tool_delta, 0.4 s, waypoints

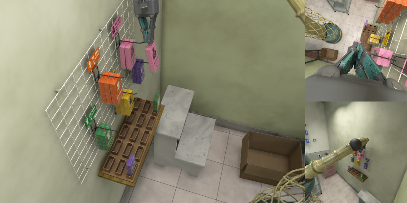R -16 711 887, 7 92 -39, -93 20 31, 0. Base. Camera 1301, 0 78 63, 100 0 0

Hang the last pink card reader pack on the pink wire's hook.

R501517496500500500499 B500500500
